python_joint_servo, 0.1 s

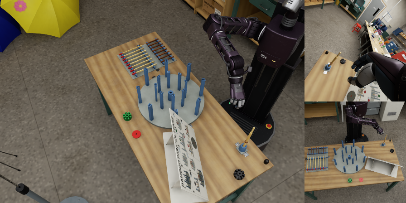R joints 118 25 -110 93 106 -47 15, 530 27 326, 0 0 -100, 64 77 0, 22, tips 13 22 104, 20 57 105, 5 57 105, -8 34 56, -18 32 50. Torso joints 662. Base. Camera 1279 222 1310, -40 -43 -81, -67 74 -6
arm.servo_j([2.065, 0.445, -1.917, 1.622, 1.857, -0.815, 0.258])
arm.gripper.move(0.022)
arm.move_thumb(0.013, 0.022, 0.104)
arm.move_index(0.020, 0.057, 0.105)
arm.move_middle(0.005, 0.057, 0.105)
arm.move_ring(-0.008, 0.034, 0.056)
arm.move_little(-0.018, 0.032, 0.050)
torso.move(0.662)
base.move(0.000, 0.000, 0.000)

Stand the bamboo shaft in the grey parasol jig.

arm.servo_j([1.950, 0.289, -1.861, 1.445, 1.920, -0.809, 0.056])
arm.move_ring(-0.009, 0.034, 0.055)
arm.move_little(-0.018, 0.033, 0.050)
base.move(0.000, 0.000, 0.001)
